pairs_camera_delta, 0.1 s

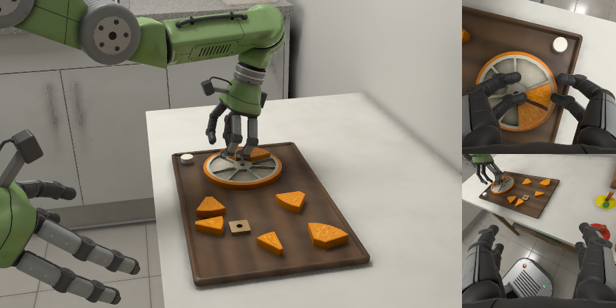R -161 95 587, 57 31 76, 62 45 -64, 126, tips 18 -74 147, 18 74 147, -18 74 147, -18 -74 147. L -11 -6 1082, -29 90 32, -37 -41 84, 53, tips 18 34 134, 18 -34 135, -18 -27 133, -18 27 133. Camera 518, -2 -89 -45

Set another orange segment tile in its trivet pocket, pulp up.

R: position x=+0 y=+0 z=+0 | L: position x=+1 y=-8 z=-8 rotation rx=+0.3 ry=+0.2 rz=-0.9 grip=+1 thumb thumb_x=+0 thumb_y=+0 thumb_z=+0 index index_x=+0 index_y=+0 index_z=+0 middle middle_x=+0 middle_y=-5 middle_z=+2 ring ring_x=+0 ring_y=+5 ring_z=+2
